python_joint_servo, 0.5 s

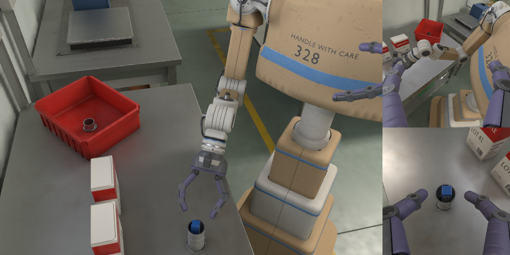R joints 13 -1 -19 105 2 -70 91, 521 -137 133, 71 19 -68, 27 -96 2, 56, tips 0 -36 146, 0 36 146. L joints 115 56 -86 121 -27 41 -153, 298 72 494, -12 -90 -42, -97 2 25, 126, tips 0 75 146, 0 -74 147. Torso joints 619. Camera 939 106 860, -62 -40 -68, -54 84 0
right.servo_j([0.232, -0.019, -0.328, 1.824, 0.032, -1.220, 1.596])
right.gripper.move(0.056)
right.move_thumb(0.000, -0.036, 0.146)
right.move_index(0.000, 0.036, 0.146)
left.servo_j([1.999, 0.982, -1.503, 2.110, -0.476, 0.711, -2.679])
left.gripper.move(0.126)
left.move_thumb(0.000, 0.075, 0.146)
left.move_index(0.000, -0.074, 0.147)
torso.move(0.619)

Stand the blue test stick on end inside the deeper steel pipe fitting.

right.servo_j([0.190, 0.017, -0.350, 2.085, 0.058, -1.431, 1.599])
right.gripper.move(0.055)
right.move_thumb(0.000, -0.037, 0.146)
right.move_index(0.000, 0.036, 0.147)
left.servo_j([1.999, 0.981, -1.504, 2.108, -0.476, 0.712, -2.680])
